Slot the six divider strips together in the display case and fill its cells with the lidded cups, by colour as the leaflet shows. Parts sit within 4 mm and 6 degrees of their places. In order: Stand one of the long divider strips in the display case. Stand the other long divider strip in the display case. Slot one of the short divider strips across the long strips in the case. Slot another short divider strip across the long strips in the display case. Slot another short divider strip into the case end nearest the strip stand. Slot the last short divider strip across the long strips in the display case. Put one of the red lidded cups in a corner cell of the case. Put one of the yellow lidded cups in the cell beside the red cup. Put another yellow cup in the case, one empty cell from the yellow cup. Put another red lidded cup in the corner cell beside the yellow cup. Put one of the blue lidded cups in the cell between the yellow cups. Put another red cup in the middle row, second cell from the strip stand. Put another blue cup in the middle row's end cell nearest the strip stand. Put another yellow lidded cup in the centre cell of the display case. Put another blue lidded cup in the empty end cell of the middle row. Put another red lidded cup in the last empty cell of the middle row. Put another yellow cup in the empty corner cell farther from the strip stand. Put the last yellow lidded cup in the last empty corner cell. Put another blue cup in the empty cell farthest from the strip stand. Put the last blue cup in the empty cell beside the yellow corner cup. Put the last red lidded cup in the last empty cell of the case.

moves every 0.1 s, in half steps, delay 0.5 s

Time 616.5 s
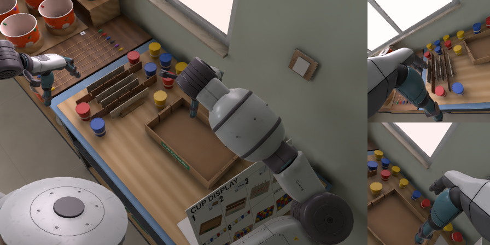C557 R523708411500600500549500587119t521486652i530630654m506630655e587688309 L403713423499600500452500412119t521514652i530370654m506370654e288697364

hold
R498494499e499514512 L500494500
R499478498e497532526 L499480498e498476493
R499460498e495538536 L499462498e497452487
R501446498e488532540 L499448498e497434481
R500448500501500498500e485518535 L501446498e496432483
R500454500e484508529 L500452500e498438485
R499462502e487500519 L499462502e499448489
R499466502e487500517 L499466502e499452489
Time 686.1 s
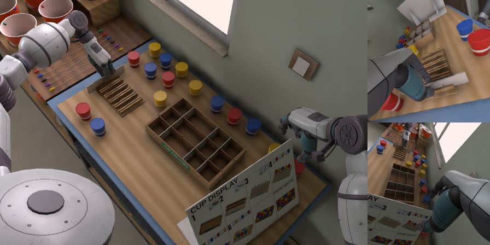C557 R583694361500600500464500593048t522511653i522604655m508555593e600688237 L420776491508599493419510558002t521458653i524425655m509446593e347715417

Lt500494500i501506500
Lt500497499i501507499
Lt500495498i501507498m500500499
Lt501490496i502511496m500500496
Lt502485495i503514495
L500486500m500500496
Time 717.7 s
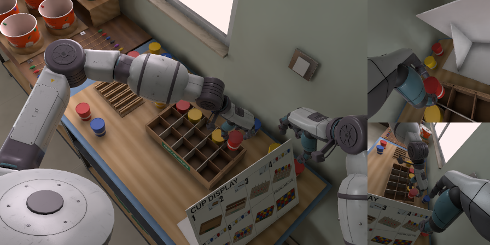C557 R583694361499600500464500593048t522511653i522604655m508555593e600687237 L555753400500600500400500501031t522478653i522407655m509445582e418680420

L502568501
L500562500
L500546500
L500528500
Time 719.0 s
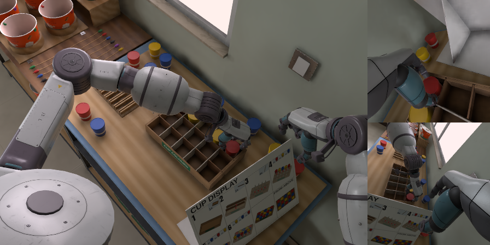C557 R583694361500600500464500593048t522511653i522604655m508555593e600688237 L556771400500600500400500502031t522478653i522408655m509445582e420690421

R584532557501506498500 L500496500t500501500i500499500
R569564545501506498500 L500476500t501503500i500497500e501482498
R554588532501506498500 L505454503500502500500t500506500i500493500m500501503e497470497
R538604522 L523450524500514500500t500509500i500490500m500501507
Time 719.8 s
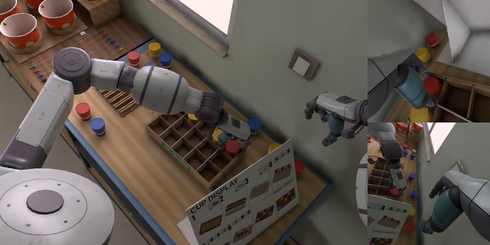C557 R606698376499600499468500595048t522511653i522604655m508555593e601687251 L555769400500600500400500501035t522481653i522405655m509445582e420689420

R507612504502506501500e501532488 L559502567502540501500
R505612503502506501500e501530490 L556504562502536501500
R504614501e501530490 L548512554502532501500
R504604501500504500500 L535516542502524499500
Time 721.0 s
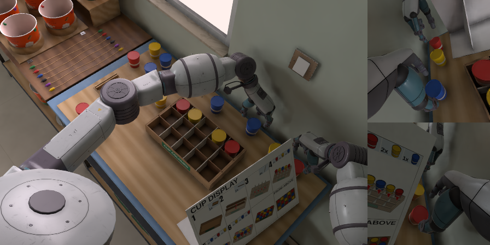C557 R615762382499600499478501597048t522511653i522604655m508555592e602704247 L580766427501600499416501554048t521489653i522395655m509446592e455708405

R501518496t500503500i500496500 L500514500t500496500i500502499
R502536492t500504500i500495500 L502530501t500494500i500503499
R502542492t500504500i500495500 L502534501i500505500
R501528498t500504500i500495500e499498496 L502524501t500496500i500506500
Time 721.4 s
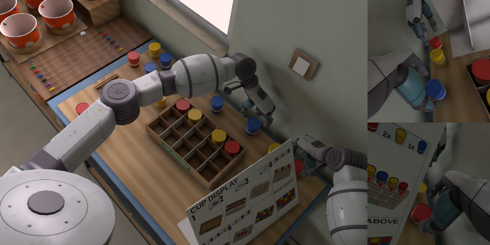C557 R615765382500600500479500598048t522511653i522604655m508555592e602706247 L579766427500600500416500554048t521489653i522395655m509446592e456708405

R500512500t500504500i500495500e500494500 Lt500496500
Rt500504500i500495500e500496500 L499504498t500496500i500505500
Rt500504500i500495500 Lt500496500i500504500
R500500500t500504500i500495500 Lt500497500i500504500
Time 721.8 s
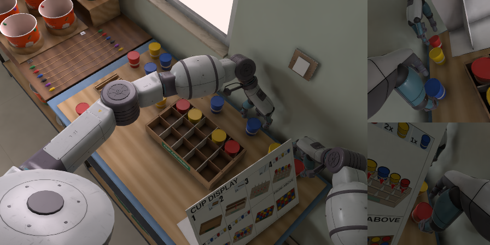C557 R615768381500600500479500598044t522513653i522601655m508555592e602707246 L579769428500600500416500554044t522486653i522397654m509446592e456710405

Rt500499500i499500500 Lt500501500i499500500
Rt500503499i500497499m500500499 Lt500497500i500503500m500500499
Rt500505499i501494499m500499496 Lt501495500i501505500m500501496
L500488500500498500500t501494500i501506500
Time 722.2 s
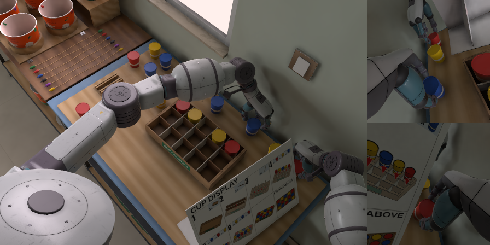C557 R615772381500600500479500598037t522518653i522595655m508555592e602707246 L580772428500600500416500554035t522481653i522404654m509446592e456711404

Rt500506500i501494500m500500496 L498464499500494500500t500494499m500500496
R500500500m500500496 L490436499500486500500t500493499i501506499m500500496e465454524
Rt500506500m500500496 L473412499500478500500i501507499m500500496
Rm500500496 L451408500500474500500m500500496
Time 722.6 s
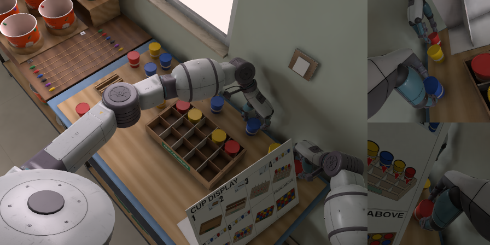C557 R615772381500600500479500598035t522519653i522593655m508555592e602707246 L580772427500600500416500554034t521480653i521405654m509446592e456711404

L424426497500472500500
Rm500501497 L406452496498470499500m500499497e370448555
L394474495498470499500e366450548
L390488494498472499500e366460538
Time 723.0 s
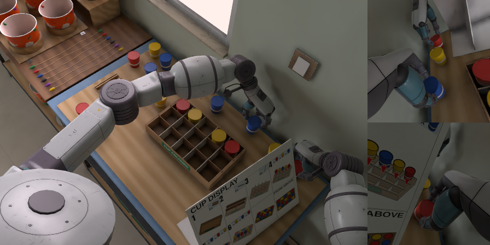C557 R615772381500600500479500598032t522520653i522592655m509554587e602707246 L579766427500600500413500550031t522478653i522407655m509446587e453707407

L387498491498472499500e371464529
L392504493498472499500e377472520
L400508495498474501500e392472511
L420516496498480501500e418484506
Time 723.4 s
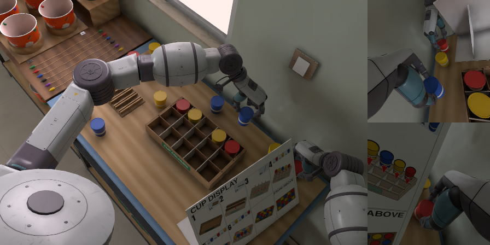C557 R615772380500600500479500598032t522521653i522591655m509554582e602706246 L566751427500600501405499532030t522477653i522407655m509446583e432695417

L447518499498486501500e446492502
L471520499498492501500e473498501
Le492498500
hold
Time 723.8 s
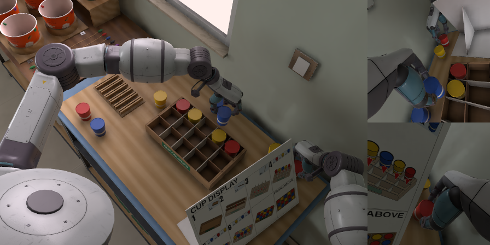C557 R615772381500600500479500598032t522521653i522591655m509555581e602706246 L546749425500600501401500515030t522477653i522408655m509445581e405687423

hold
hold
L502524501
Rt501507499i500493499 L502548501
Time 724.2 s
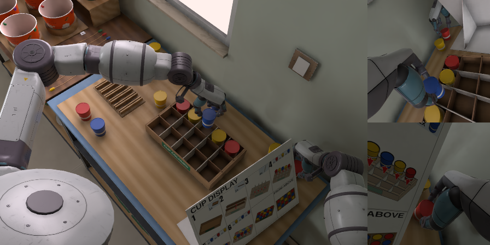C557 R615772380500600500479500598032t522521653i522591655m509555581e602706246 L531752425500600500400500501030t522477653i522408654m509445581e393685424

L502570501
L501568502
L500562500e508524502
L500544500
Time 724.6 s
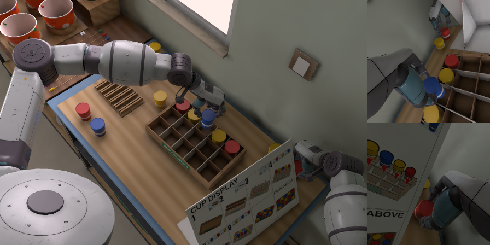C557 R615772380500600500479500598032t522521653i522591655m509555581e602706246 L531753425500600500400500501030t522477653i522408654m509445581e393685424

L500528500
L498518499
hold
hold
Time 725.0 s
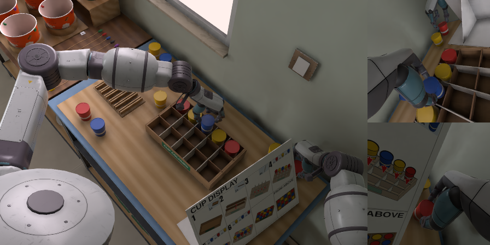C557 R615772381500600500479500598031t522521653i522591655m509555581e602706246 L532764425500600499400500501030t522477653i522408654m509445581e394691425

R500476500 L500502500t500497500i500503500
R500448500 L500500500t500501500i500501500
R499412502 Li500499500
R496396501 Lt500501500
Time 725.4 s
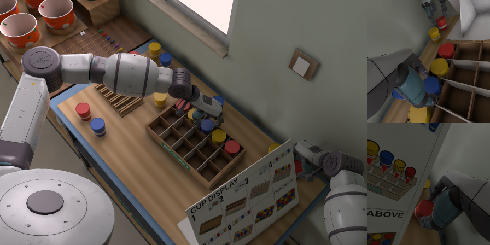C557 R615772380500600500479500598031t522522653i522591655m509555581e602706246 L532771425500600499400500501030t522477653i522408654m509445581e394694425

R495382503 Li500499500
R493382502e500466506 L500496500t500501500i500499500
R493382504500504500500e500464508 L500476500t500505500i500495500m500500501
R489384503500510500500e500464508 L497454505t500510500i500490500m500500506
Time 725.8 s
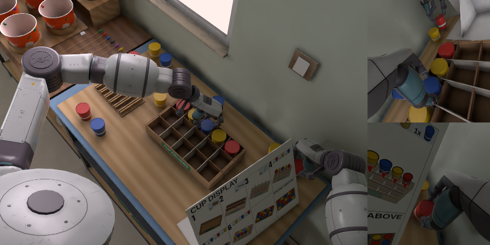C557 R615767380500600500479500598031t522522653i522591655m509555581e602705246 L532771425500600499400500501031t522478653i522408655m509445581e394694425

R484384506500520500500e500462508 L477446531i500491500m500500508
R480386507498528499500 L452460558t500505500m500500507
R472386513498532499500 L436476580m500500505e442502500
R461392517500534500500 L430490587500502500500m500500503e442512500
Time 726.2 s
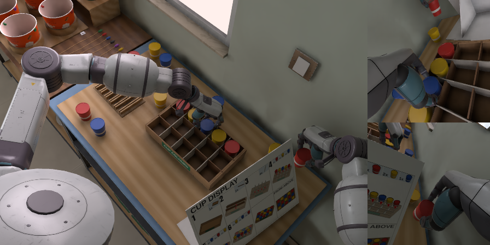C557 R614745381500600500479500598031t522522653i522591655m509555581e602700246 L532771425500600499400500501033t521479653i522406655m509445581e394694425

R449400522500534500500 L429498589m500500502e447514499
R436416525500534500500 L430502587e449520497
R418438537501532498500 L432496588e453514496
R403468541498532499500 L429500589e458518495
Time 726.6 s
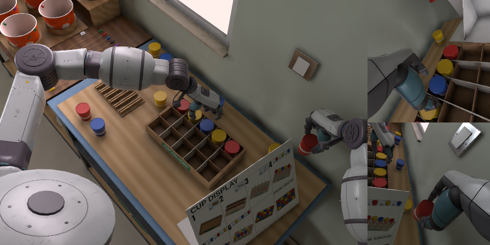C557 R612725382500600500488500599031t522522653i522591655m509555581e602693248 L529763428500600500400500501047t521488653i522396655m509446588e389691425

R393492547498532499500 L430504587500502500500e466520497
R392494549500532500500 L433498590e472514497
R391506546500532500500 L430502587e476516498
R393498547500534500500 L432498588m500500501e480512497
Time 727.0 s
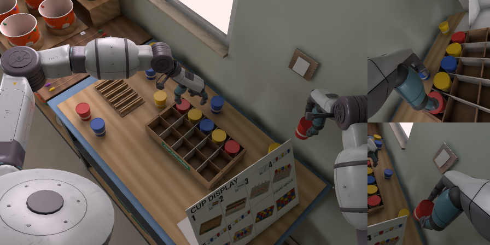C557 R602702386500600500515500599031t522522653i522591655m509555581e601684253 L513761447500600500400500502048t521489653i522396655m509446592e378694424

R391500546500534500500 L430500585e488510499
R391500546500532500500 L430500587
R391502546500532500500 L432502588502502501500
R393500547500532500500e454458608 L432504586
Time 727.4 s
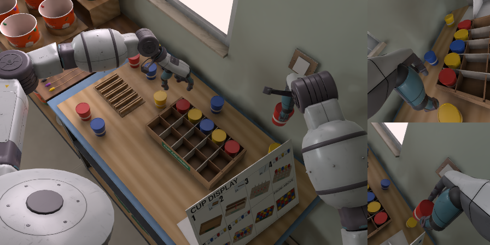C557 R581698395500600500537500593031t522522653i522591655m509555581e599678264 L499761465500600500400500503048t521489653i522396655m509446592e371697424

R393500547498534499500t499506500i501493499e445452608 L438510581
R393500547498534499500e439456608 L445512570
R391504546500532500500e432464611 L461520548
R393510545500532500500e429472606 L478526529
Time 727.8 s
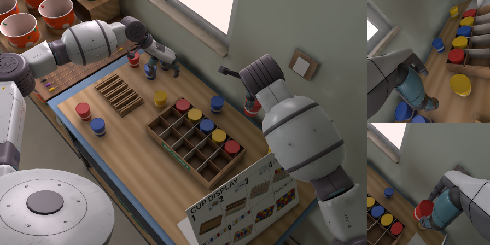C557 R560697404500600500557500582031t522522653i522591655m509555581e595670281 L485760483501600500400501503048t521489653i522396655m509446593e368700423

R403532541500532500500e428484601 L493520513
R414558538498532499500e429484589
R432584530500532500500e438488573 L500500500
R449596522500534500500e447498563
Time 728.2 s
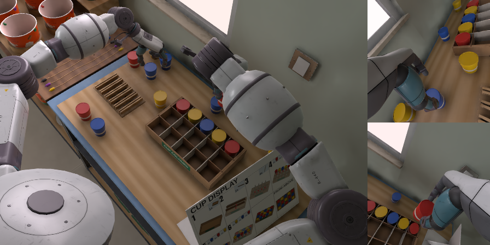C557 R538697414500600500575500567031t521521654i522591655m509555581e585662303 L473762499501600500400501505048t521489653i522396655m509446593e369703424

R464610513500534500500e453502552
R474614512500534500500e458514551
R483614508500532500500e462512544
R488614505500532500500e462516544
